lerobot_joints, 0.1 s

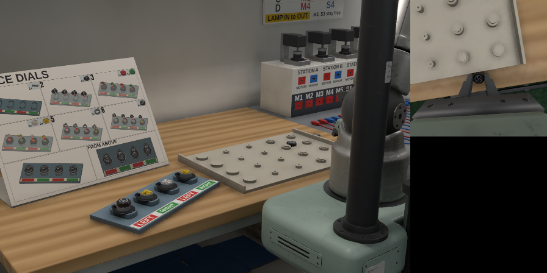R joints 82 26 32 146 47 2 -93, 286 -229 19, 31 1 -95, -12 -99 -5, 27. Torso joints 508. Base. Camera -608 863 507, 77 -56 -29, -59 -81 0
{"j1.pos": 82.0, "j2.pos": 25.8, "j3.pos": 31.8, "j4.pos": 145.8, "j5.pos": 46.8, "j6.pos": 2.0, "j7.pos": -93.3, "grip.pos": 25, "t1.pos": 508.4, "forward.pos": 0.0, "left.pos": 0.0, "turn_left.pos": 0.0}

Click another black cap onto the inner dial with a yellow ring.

{"j1.pos": 81.2, "j2.pos": 24.3, "j3.pos": 30.9, "j4.pos": 146.0, "j5.pos": 46.9, "j6.pos": 3.3, "j7.pos": -92.8, "grip.pos": 16, "t1.pos": 508.6, "forward.pos": 0.0, "left.pos": 0.0, "turn_left.pos": 0.0}
